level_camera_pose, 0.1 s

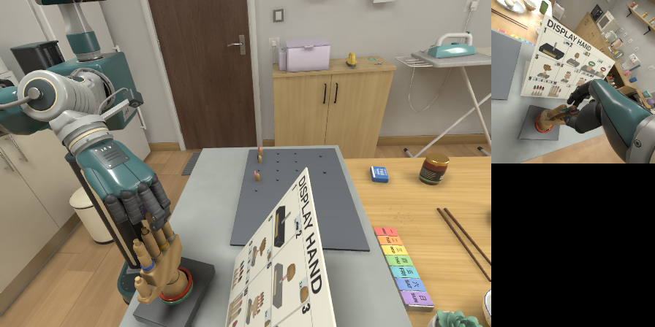R -184 290 296, 3 100 -7, 81 -7 -58, 22, tips 15 29 124, 24 65 125, 7 65 125, -10 40 65, -21 40 59. Base. Camera 513, -5 55 83, 100 9 0
R454572324503600493581493442022t500500500i500500500m500500500r500500500l500500500 B500500500

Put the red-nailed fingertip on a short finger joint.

R454571324503600493581493442024t500498500i499502500m500502500l500499501
